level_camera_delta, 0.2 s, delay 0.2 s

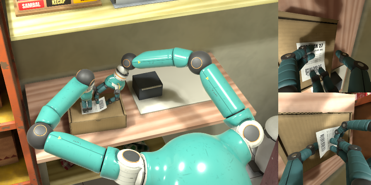R -133 1216 1316, -51 85 -13, -84 -52 -13, 27, tips 0 -23 145, 12 21 146, -12 21 146. L -208 1214 1323, -10 89 44, -20 -46 87, 55, tips 0 38 146, 12 -35 146, -12 -34 146. Base. Camera 2194, 2 66 75, 100 -2 0

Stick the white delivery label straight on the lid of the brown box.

R500499501501500494501t500499500i500500500m500500501 L500506502500500500505t500500500i500496502m500493502 B500500500
